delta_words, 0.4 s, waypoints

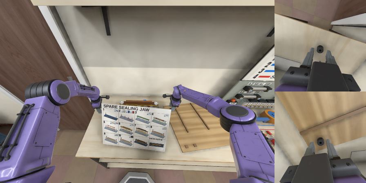R 301 660 481, 0 100 0, -5 0 -100, 42. L -318 662 468, 0 100 0, -9 0 100, 42. Base. Camera 706, 0 69 72, 100 0 0

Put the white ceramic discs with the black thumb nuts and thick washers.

R left 27 up 77 away 5 tipaway 0 L right 42 up 87 away 11 tipaway 0
